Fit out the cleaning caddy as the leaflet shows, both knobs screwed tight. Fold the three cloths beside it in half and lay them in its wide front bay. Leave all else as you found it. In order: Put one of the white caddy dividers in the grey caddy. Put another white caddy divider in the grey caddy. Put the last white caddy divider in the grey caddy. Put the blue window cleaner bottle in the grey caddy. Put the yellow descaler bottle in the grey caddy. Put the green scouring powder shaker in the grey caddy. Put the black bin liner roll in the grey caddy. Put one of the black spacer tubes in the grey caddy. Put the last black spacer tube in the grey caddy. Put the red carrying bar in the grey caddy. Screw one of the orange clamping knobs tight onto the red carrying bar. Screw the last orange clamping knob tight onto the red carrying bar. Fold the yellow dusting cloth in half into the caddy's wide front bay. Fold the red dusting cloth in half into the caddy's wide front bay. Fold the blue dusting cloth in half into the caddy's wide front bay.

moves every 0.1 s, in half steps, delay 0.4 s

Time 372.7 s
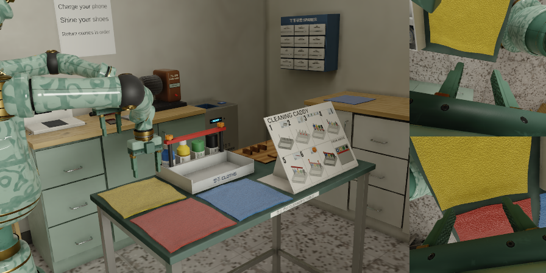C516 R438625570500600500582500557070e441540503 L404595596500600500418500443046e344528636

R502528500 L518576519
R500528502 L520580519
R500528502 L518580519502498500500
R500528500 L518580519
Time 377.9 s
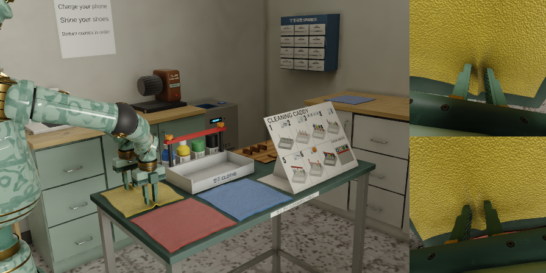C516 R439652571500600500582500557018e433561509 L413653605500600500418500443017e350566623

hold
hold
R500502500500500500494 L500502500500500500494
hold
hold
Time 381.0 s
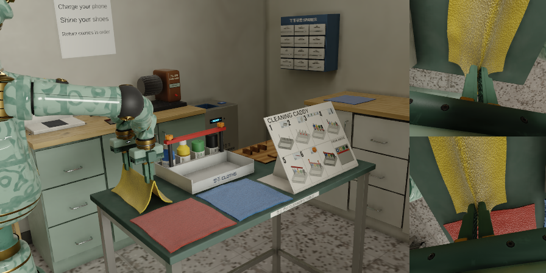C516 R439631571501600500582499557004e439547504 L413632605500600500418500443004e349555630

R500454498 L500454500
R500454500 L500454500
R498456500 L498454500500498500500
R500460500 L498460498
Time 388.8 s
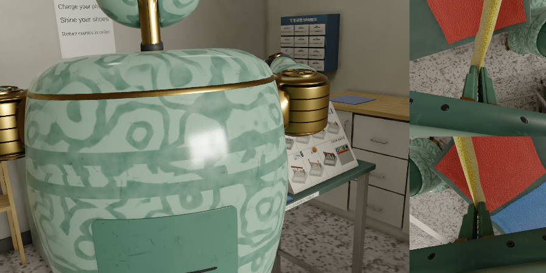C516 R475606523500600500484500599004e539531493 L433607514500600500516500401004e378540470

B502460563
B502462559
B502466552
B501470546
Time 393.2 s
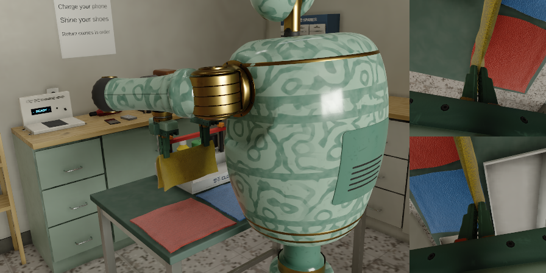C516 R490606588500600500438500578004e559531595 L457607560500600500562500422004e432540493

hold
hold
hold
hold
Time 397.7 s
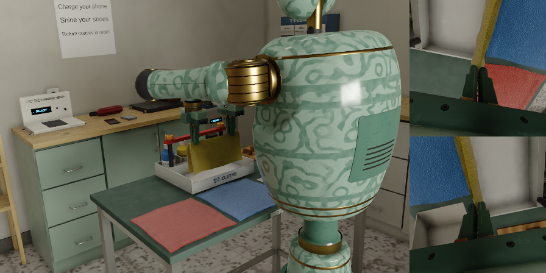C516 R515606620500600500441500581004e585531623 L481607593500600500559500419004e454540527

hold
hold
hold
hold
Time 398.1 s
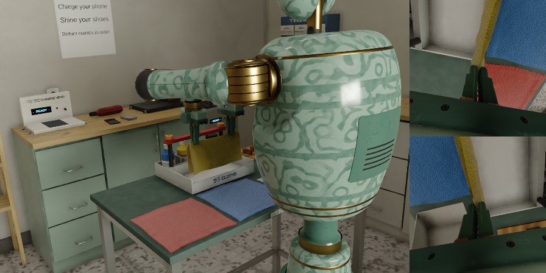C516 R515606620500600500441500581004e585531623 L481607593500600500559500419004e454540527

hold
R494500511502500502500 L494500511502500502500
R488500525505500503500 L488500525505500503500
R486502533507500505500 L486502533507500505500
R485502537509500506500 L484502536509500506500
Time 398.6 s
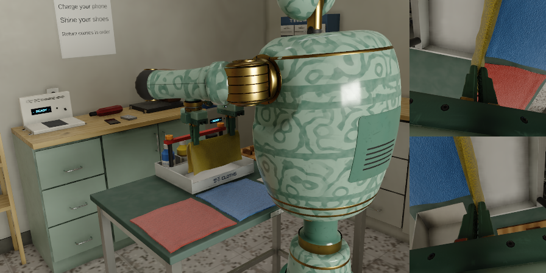C516 R515606620500600500441500581004e585531623 L481607593500600500559500419004e454540527

R485502537509500506500 L483500538510498508500
R483500538509500506500 L483500538510498508500
R483502538510500508500 L482502536509500506500
R483506538510500508500 L482504536509500506500
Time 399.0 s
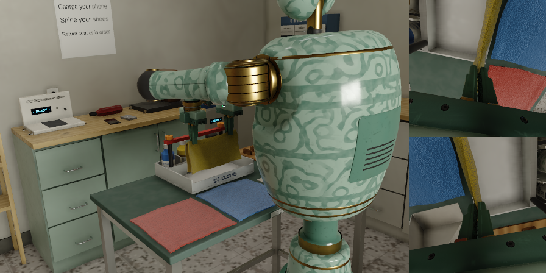C516 R513607624499600502441497581004e584532623 L479608598499600502558503419004e455541529

R482510536510500508500 L482508534509500506500
R482512534509500506500 L482514534510500508500
R481516530509500506500 L479518530510500508500
R481522528509500506500 L481520528509500506500
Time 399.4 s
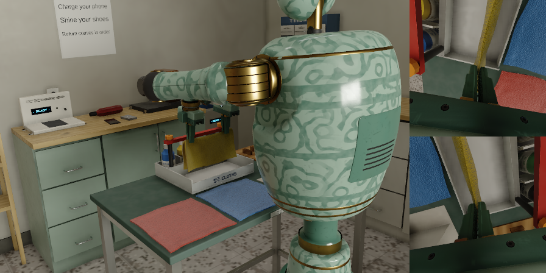C516 R510607632494599508442490581004e583534623 L476608606494599508558510419004e458542532

R482526526509500506500 L482524524509500506500
R482526524509500506500 L482528524509500506500
R486528521507500507500 L484530521507500507500
R486528521505500505500 L485528519
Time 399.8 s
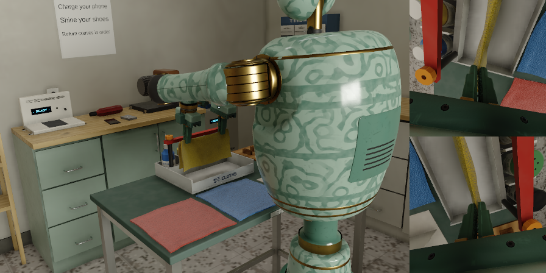C516 R506610640490598514442482580004e581537622 L472611613489598514558518420004e461545535

R487528517 L489526516
R490524514 L490524512502500502500
R493518507 L494518509
R497512505 L495512505
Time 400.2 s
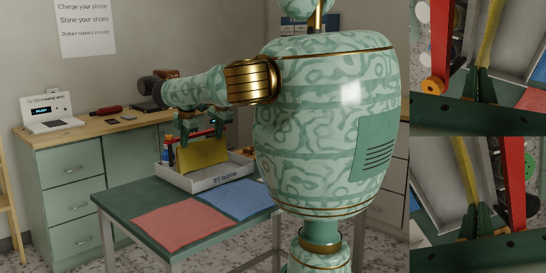C516 R502616645486597519443476579004e578542620 L468617618486597519557524421004e464549537

R498506502
L500500500
hold
hold
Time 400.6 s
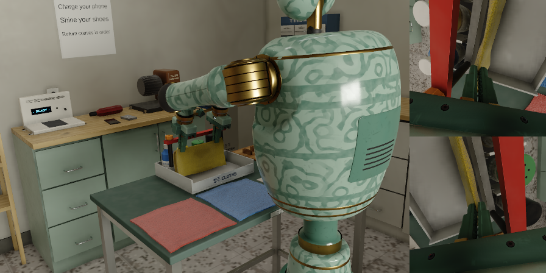C516 R500621648485597520443475578004e575547618 L466622621485597521556525421004e468552540

hold
hold
R502498500
R502496500
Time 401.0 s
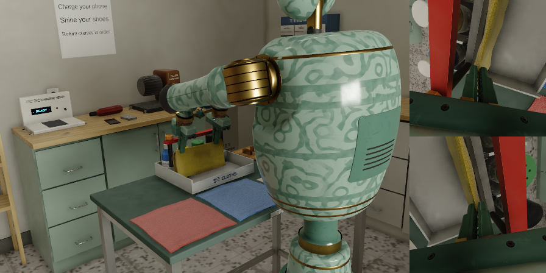C516 R500622648485597520443475578004e574548617 L466623622485597521556526421004e468553540

hold
hold
hold
hold
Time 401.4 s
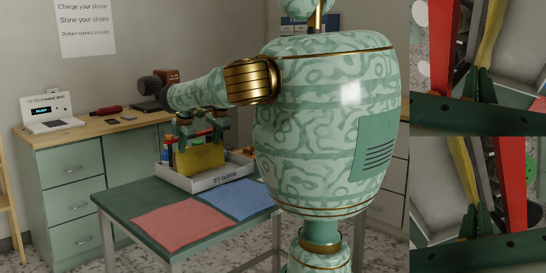C516 R500622648485597520443475578004e575548617 L466623622485597521556526421004e468553540

hold
hold
hold
R500500500504500501500 L500498500502500502500
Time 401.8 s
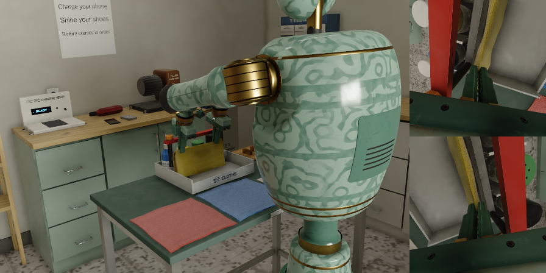C516 R500622648485597520443475578004e575547617 L466623622485597521556526421004e468553540

R496498503509500506500 L498498502509500506500
R495498507514502512500e512488510 L495496507514500510500
R495498507517502513500 L493498507516500511500
R495500507516500511500 L495498507516500511500
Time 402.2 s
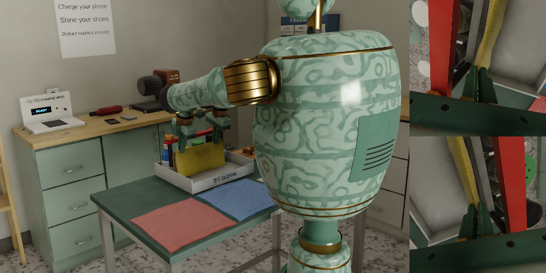C516 R500622648485597521443475578004e575547617 L466623622485597521556526421004e468553540

R496502503512500508500 L496502503512500510500
R500506502509500506500 L498504500507500507500
R504506497505500503500 L502506498
R505506495 L505506495
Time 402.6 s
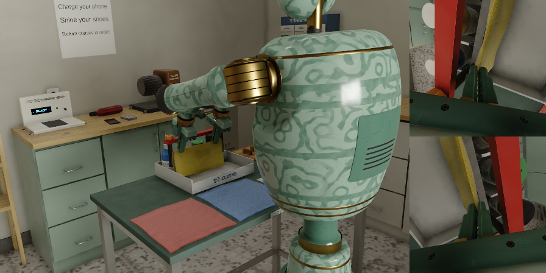C516 R499622650478593530446463576004e577546619 L465623623479593530554537424004e466553538

R505508493 L505508493
R507508493500500498500 L504508491
R506506491498500498500 L506506491500500498500
R508504490498500498500 L506504491498500498500
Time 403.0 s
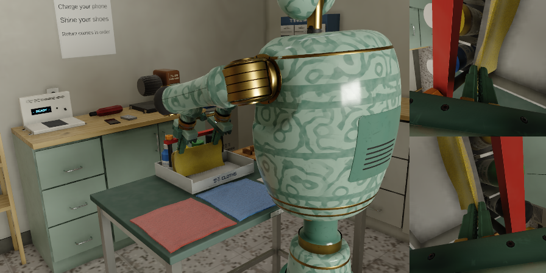C516 R499623650475590535447457574004e578546620 L465624623475591534553542426004e464554536

R508504490498500498500 L508504488496500499500
R508504490497500496500 L508504488496500499500
R508504490495500497500 L506506489497500496500
R506504489495500497500 L506506491497500496500
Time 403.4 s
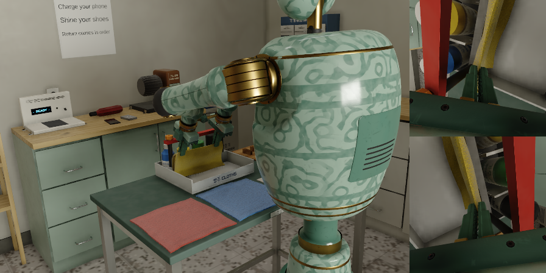C516 R500625648476591534447459574004e579546620 L466626622476591534553541426004e464555535

R508506488495500497500 L508506490495500497500
R508506490495500497500 L508504490495500497500
R508506490495500497500 L508504490495500497500
R506506491495500495500 L506506491493500495500
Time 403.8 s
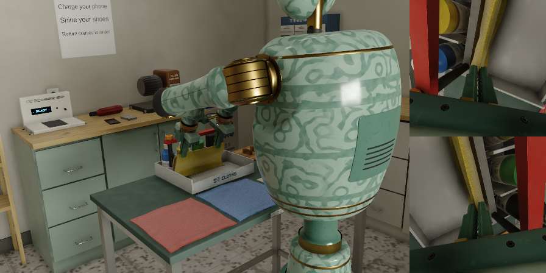C516 R501626646478592531446462575004e580547620 L467627619478592531554538425004e463555535

R506506491495500495500 L506508491493500495500
R506506491493502495500 L506508491495500495500
R508508490493500495500 L508506490495500495500e501496504
R506508491493500495500 L506506491493500495500
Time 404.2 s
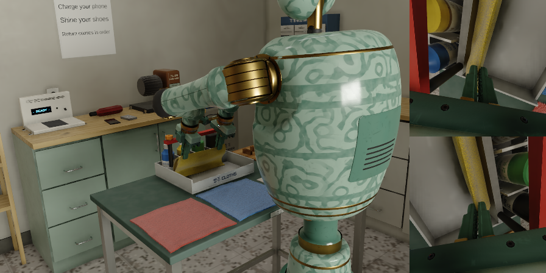C516 R503627644480594528445466576004e580547620 L469628617480594528555534423004e463555534

R506506491495500495500 L506506491493500495500
R506506491495500495500 L506508491493498495500
R508508490493500495500 L506508489493500495500
R508508490493500495500 L506508491493500497500
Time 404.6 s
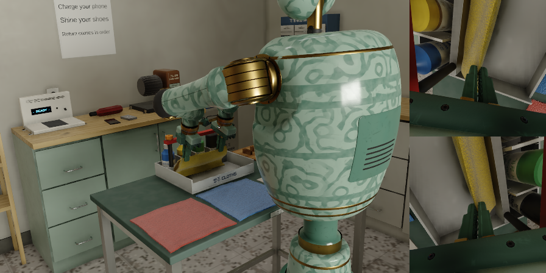C516 R504629642484596524444471578004e579548620 L470630616484596524556529422004e464556535

R506508491495500497500 L506508491495500497500
R506508491495500497500 L506508491495500497500
R506506491495500497500 L506506491495500495500
R507506493495500497500 L508508490495500495500
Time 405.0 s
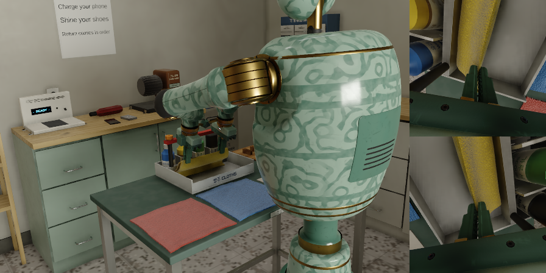C516 R505631640487597519444477579004e579549619 L471632614487597519557523421004e465556536

R507508493495500497500 L507508493495500497500
R506508491495500497500 L507508493493500497500
R506508491495500495500 L506508491
R507508493495500495500 L506508491495500497500
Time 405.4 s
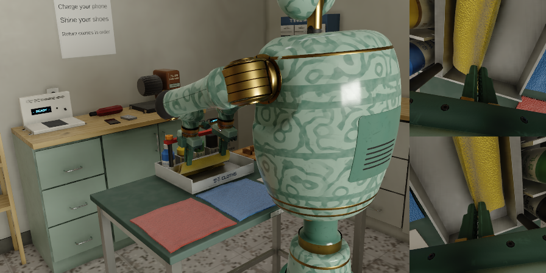C516 R507633639489598516443480580004e579550619 L472633612489598516557519420004e465557536

R506508491495500497500 L504508491495500497500
R506506491495500497500 L506506491495500497500
R507508493495500497500 L506508491495500497500
R507508493495500497500 L506508491495500495500
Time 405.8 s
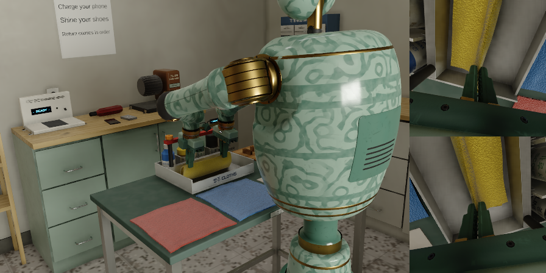C516 R508635637492599513442485580004e578552618 L474635610491599512558515420004e466558536

R506508491495500497500 L507508493495500495500
R506506491495500497500 L507508493495500497500
R507508493495500497500e496498499 L504508491496500499500
R507508493495500497500e496498499 L504506491496500499500
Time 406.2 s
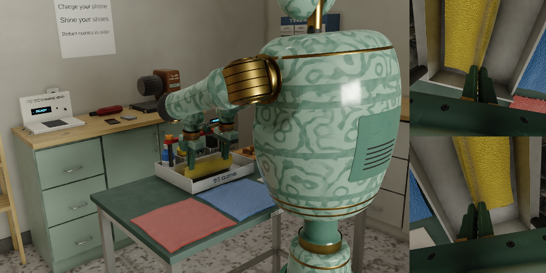C516 R509637636494599510442488581004e578553618 L475637609493599509558511419004e466559536

R505506493 L506506491
R506506491497500496500 L507508493497500496500
R506508491 L507508493497500496500
R507508493498500498500 L507506493
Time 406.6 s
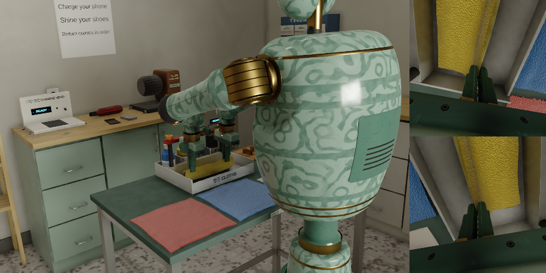C516 R510639634496600507442492581004e577554617 L476639607495600506558508419004e467560536

R507508493496500499500 L506506491498500498500
R507506493 L504508491496500499500
R506508491498500498500 L504508491
R506508491497500496500 L507508493498500498500
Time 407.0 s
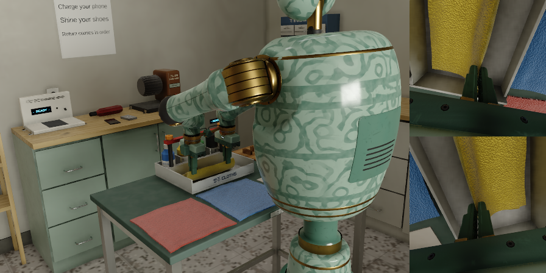C516 R511640632497600505442494581004e577554617 L477641606497600504558505419004e467561536

R507506493 L506508491
R505506493498500498500 L506508491497500496500
R507508493498500498500 L504506491
R506508491498500498500 L505506493498500498500
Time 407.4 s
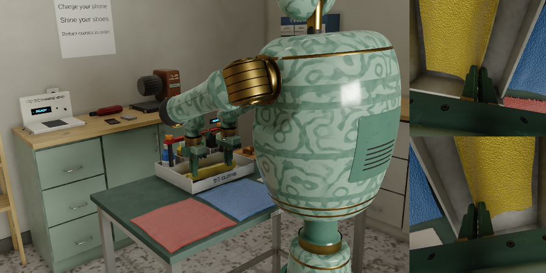C516 R512642631498600503442496581004e578555617 L478643604498600503558503419004e468562536

R506506491498500498500 L505506493496500499500
R503504495 L505504495
hold
hold
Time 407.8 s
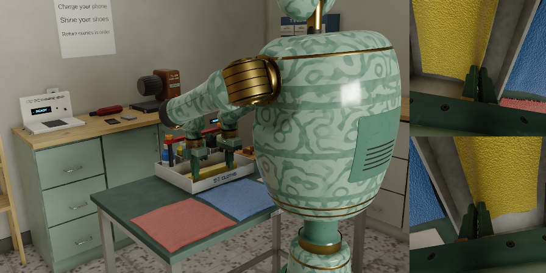C516 R513644629499600502442498581004e578556617 L479644603499600501558501419004e467563535

L500500498
R502498498
R503498495498502498500 L503500495500498500500
R507498493 L505500493
R506500491 L504500491
R507500493500498500518 L504502491502500500518
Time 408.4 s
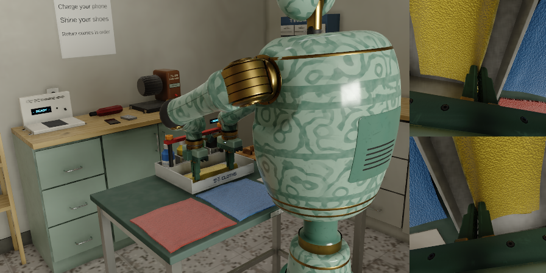C516 R514645629500600501442499581004e578557617 L480645602500600500558500419004e468564535

hold
L504500497
hold
hold
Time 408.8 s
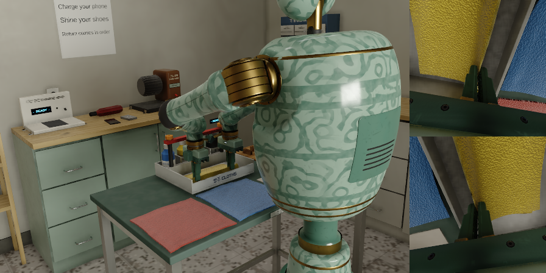C516 R515645627500600500442500582004e578557617 L481646601500600500559500419004e467564535

R502498498
hold
hold
hold
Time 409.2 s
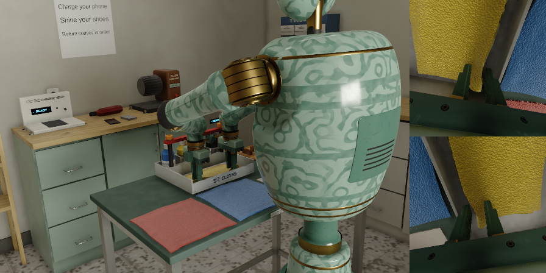C516 R515645627500600500442500581022e579557617 L481646600500600501559501419022e466564534

R500486500 L500486500
R500472500 L500470500
R500458500 L498456500498500500500
R500450498500500500524 L498450498498500500524e486466503
R497446496 L499446496
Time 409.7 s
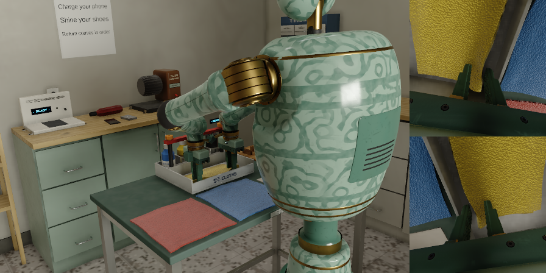C516 R515644627500600500442500581022e579557617 L481646600500600501559501419022e466564534

R498446490 L498444490
R497448482 L497446482
R496448478 L496448478
R496450478 L496452478
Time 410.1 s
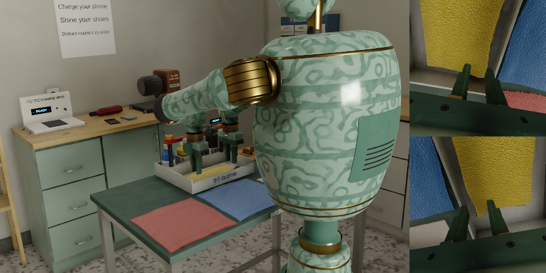C516 R515635627500600500442500581045e581552620 L481636600500600500559500419040e464559534

R496454480 L498454480
R499462482e498468502 L499460482
R499468482 L497468484
R497476486 L498476488
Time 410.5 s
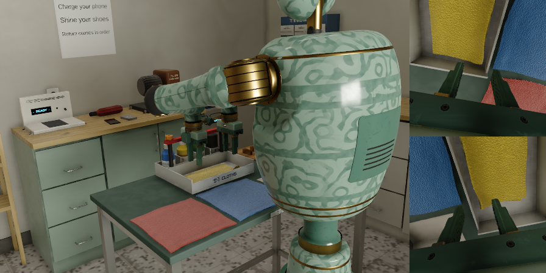C516 R514624623500600500442500581046e582545622 L480625597500600500559500419046e458552530

R499482492 L500484492
L501492496
hold
hold
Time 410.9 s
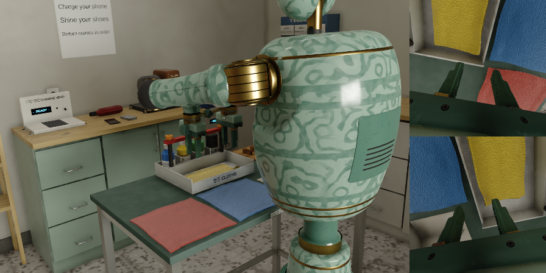C516 R513617620500600500442500581046e582538622 L479618593500600500559500419046e454547527

hold
B499502500
B497509500
B494520501
R497498494500500500500 B491529501
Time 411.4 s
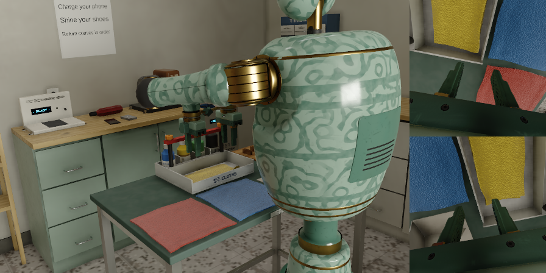C516 R513615619500600500442500581046e582537622 L479616592500600500559500419046e454546526

B489537501
B488542501
B487544501
B486544501
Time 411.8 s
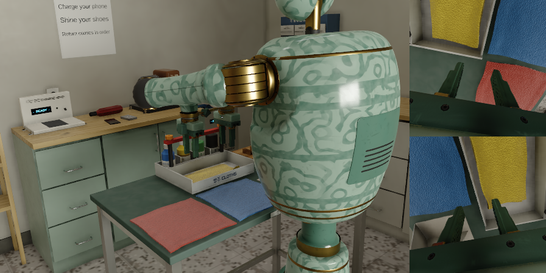C516 R510615615500600500442500581046e579537619 L476616588500600499559500419046e451546523

B487542501
B489536501
B492527501
B495518501
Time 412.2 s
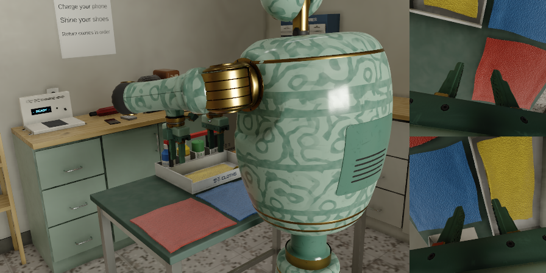C516 R498615600500600500442500581046e568537605 L464616573500600500559500419046e440546509

hold
L502498502
hold
hold
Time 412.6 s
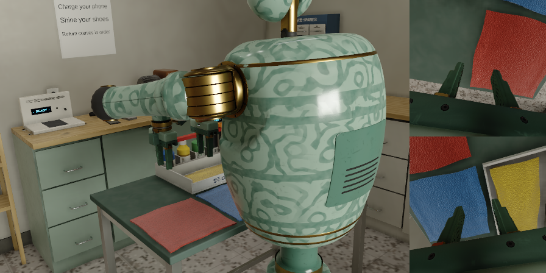C516 R489615588500600500441500581046e558537592 L455616561500600500559500419046e431546496

hold
R499506486 L499506486
R501512473 L499512474
R499518462 L499518462
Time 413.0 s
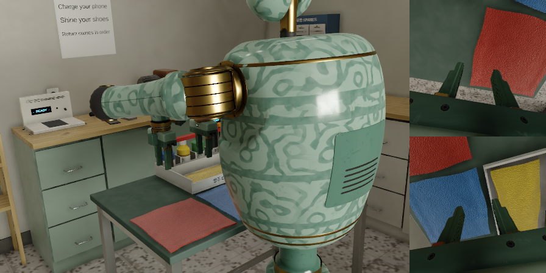C516 R488615588500600500441500581046e557537591 L454616561500600500559500419046e429546494

R497522452 L499522451
R498528443 L498528443
R497530440 L497530440
R499528439 L497530442500502500500
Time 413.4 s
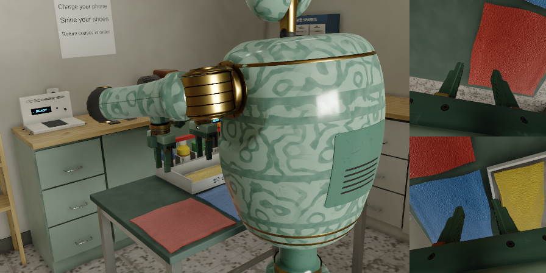C516 R488617584500600500441500581046e556538591 L454618557500600500559500419046e428546492

R499528439 L497532442
R497530442 L497530440
R497530440 L497530440
R499532439 L497532440
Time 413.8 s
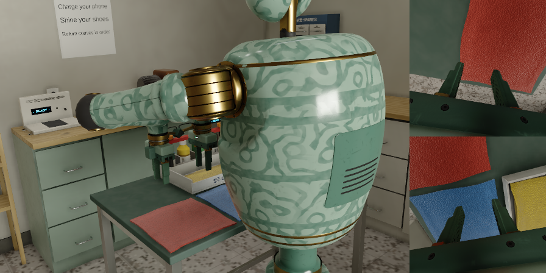C516 R487623572500600500441500581046e553540589 L453624545500600500559500419046e424549483

R499532443 L498534443
R499534449500502500500 L499534449
R498536458 L498536458500502500500
R498536470 L498536468
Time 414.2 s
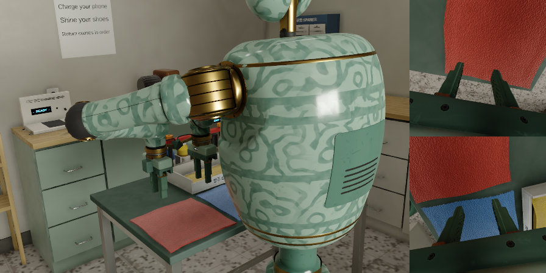C516 R486630560500600500441500581046e548544585 L452630533500600500559500419046e420552473

R500536480 L500536480
R500536488 L500538490
R501536496 L501538496
R500536500 L502534498
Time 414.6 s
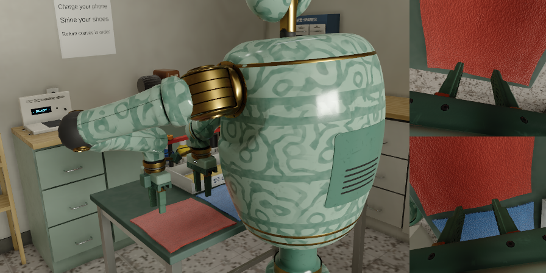C516 R486637550500600500442500581046e543549581 L452638523500600500558500418046e419556465

R500532500 L500530500
R502522498 L500522500
R500514500 L500516500
R500508500
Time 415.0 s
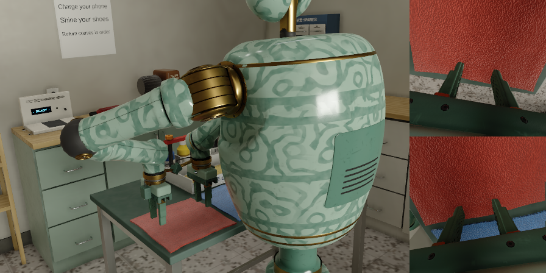C516 R486645548500600500442500581046e541555578 L452646521500600500558500419046e420560463

hold
hold
hold
L502500498
